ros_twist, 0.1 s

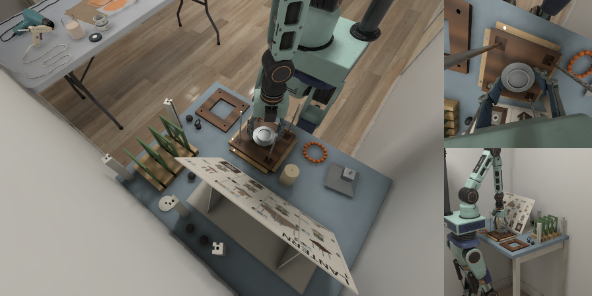R 321 48 55, 7 5 -100, -56 83 1, 77. Base. Camera 692 203 698, -33 -33 -88, -63 78 -6

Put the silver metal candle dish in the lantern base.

twist: {linear: {x: 0.000, y: 0.000, z: -0.011}, angular: {x: 0.00, y: 0.00, z: 0.00}}
gripper: {position: 0.068}
cmd_vel: {linear: {x: 0.000, y: 0.000}, angular: {z: 0.00}}
